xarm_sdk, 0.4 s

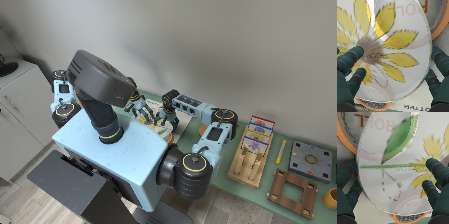R 429 99 37, -4 24 -97, -17 95 25, 90, tips 18 -53 131, 19 54 131, -19 54 131, -19 -53 131. L 431 238 37, -4 -26 -97, 17 95 -26, 88, tips 19 57 131, 19 -48 132, -19 -50 132, -19 56 130. Base. Camera -152 -349 923, 55 40 -73, 49 -87 -10
right.set_servo_cartesian([429.3, 99.3, 36.9, 165.6, -0.1, -170.1])
right.set_gripper_position(688)
right.move_thumb(18.5, -53.1, 130.9)
right.move_index(18.6, 53.5, 131.2)
right.move_middle(-18.6, 54.0, 131.0)
right.move_ring(-18.6, -53.3, 131.1)
left.set_servo_cartesian([431.0, 238.2, 37.3, -165.0, 0.3, 169.9])
left.set_gripper_position(672)
left.move_thumb(18.9, 56.6, 130.6)
left.move_index(18.6, -47.9, 131.6)
left.move_middle(-18.6, -49.6, 131.9)
left.move_ring(-18.6, 55.9, 130.4)
base.move(0.0, 0.0, 0.0)

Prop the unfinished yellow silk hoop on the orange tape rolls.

right.set_servo_cartesian([430.5, 94.5, 37.4, 165.9, 0.1, -170.1])
right.set_gripper_position(655)
right.move_thumb(18.4, -48.1, 132.0)
right.move_index(18.6, 53.9, 131.2)
right.move_middle(-18.6, 53.7, 130.9)
right.move_ring(-18.6, -48.3, 132.1)
left.set_servo_cartesian([432.6, 243.4, 36.6, -165.7, 0.1, 169.9])
left.set_gripper_position(636)
left.move_thumb(18.7, 50.9, 132.1)
left.move_index(18.6, -46.4, 132.2)
left.move_middle(-18.6, -48.3, 132.4)
left.move_ring(-17.6, 48.1, 131.9)
base.move(-0.1, 0.0, 0.0)
